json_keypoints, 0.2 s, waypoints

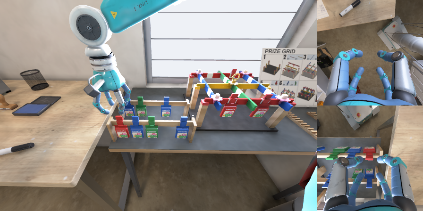R 468 -80 909, -2 1 -100, 98 22 -1, 48, tips 0 -31 123, 30 0 123, 0 31 123, -31 0 123. L 366 283 1082, 0 0 -100, 6 -100 0, 48, tips 0 31 123, 31 0 123, 0 -31 123, -31 0 123. Base. Head -32 38. Camera 150 -46 1140, 67 -42 -62, -53 -85 0
{"right": {"points": [470.5, -81.7, 1029.0, 435.1, -87.6, 909.6, 501.6, -72.7, 908.6], "thumb": [0.0, -30.8, 123.2], "index": [30.4, 0.0, 122.8], "middle": [0.0, 30.8, 123.0], "ring": [-31.1, 0.0, 122.9]}, "left": {"points": [366.2, 282.6, 1201.7, 368.4, 248.6, 1081.7, 364.3, 316.9, 1081.8], "thumb": [0.0, 31.0, 123.0], "index": [31.3, 0.0, 123.0], "middle": [0.0, -30.8, 123.2], "ring": [-31.3, 0.0, 122.6]}, "base": [0.0, 0.0, 0.000], "head": [-0.557, 0.663]}

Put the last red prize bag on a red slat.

{"right": {"points": [466.5, -82.0, 1023.6, 436.9, -86.4, 903.7, 494.5, -74.0, 903.5], "thumb": [0.0, -25.8, 123.2], "index": [26.4, 0.0, 122.8], "middle": [0.0, 25.8, 123.0], "ring": [-27.1, 0.0, 122.9]}, "left": {"points": [366.2, 282.6, 1201.8, 368.4, 248.7, 1081.7, 364.3, 316.7, 1081.8], "thumb": [0.0, 31.3, 123.0], "index": [31.4, 0.0, 123.6], "middle": [0.0, -30.6, 123.1], "ring": [-31.2, 0.0, 122.7]}}
